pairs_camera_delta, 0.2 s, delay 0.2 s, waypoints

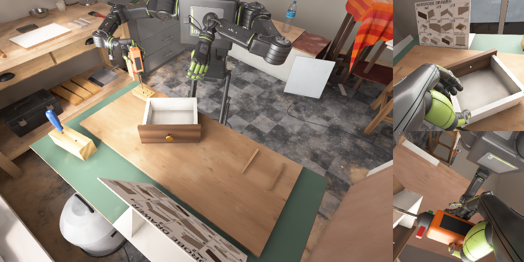R -281 -333 1014, 50 78 -38, 87 -42 27, 36, tips 11 21 124, 24 71 125, 7 72 125, -10 43 56, -22 42 51. L -31 -259 953, -43 62 66, -2 -74 68, 36, tips 15 -21 124, 21 -73 126, 4 -72 125, -12 -73 122, -28 -75 109. Base. Camera 1594, 1 -67 -74

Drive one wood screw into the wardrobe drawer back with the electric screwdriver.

R: position x=-1 y=+10 z=+11 rotation rx=+0.5 ry=-0.4 rz=-0.3 grip=-16 thumb thumb_x=+6 thumb_y=+39 thumb_z=-14 index index_x=-3 index_y=-20 index_z=-6 middle middle_x=-1 middle_y=-18 middle_z=-6 ring ring_x=+1 ring_y=-1 ring_z=+1 little little_x=+1 little_y=+0 little_z=+0 | L: position x=-1 y=+0 z=+0 rotation rx=+0.1 ry=+0.1 rz=+0.0 thumb thumb_x=+0 thumb_y=+1 thumb_z=+0 index index_x=+0 index_y=-2 index_z=+0 middle middle_x=+0 middle_y=+0 middle_z=+0 ring ring_x=+0 ring_y=+0 ring_z=+0 little little_x=+0 little_y=+0 little_z=+0 | base forward=+0 left=+0 turn_left=+0.0
